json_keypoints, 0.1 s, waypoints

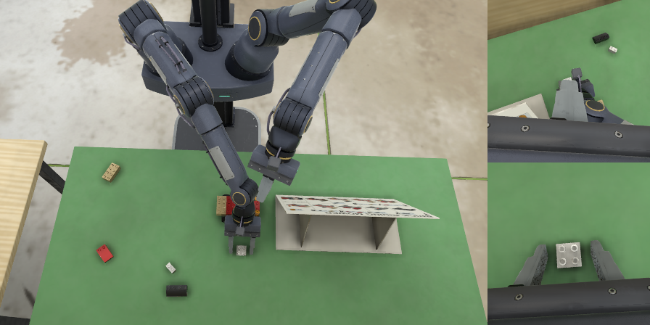R 685 133 20, 58 -1 -82, -2 -100 0, 55. L 623 176 353, 53 -25 -81, -42 -91 0, 0. Base. Camera 949 111 1214, -44 2 -90, -2 100 3
{"right": {"points": [615.5, 135.2, 117.7, 685.5, 171.1, 19.6, 683.7, 95.9, 19.6]}, "left": {"points": [559.6, 205.7, 449.8, 619.1, 166.8, 352.6, 627.5, 185.0, 352.5]}, "base": [0.0, 0.0, 0.000]}

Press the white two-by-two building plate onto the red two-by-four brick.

{"right": {"points": [615.9, 135.2, 115.5, 686.0, 171.3, 17.5, 684.2, 96.1, 17.4]}, "left": {"points": [559.7, 204.7, 449.8, 619.2, 165.9, 352.6, 627.6, 184.1, 352.6]}, "base": [-0.1, -0.3, 0.000]}
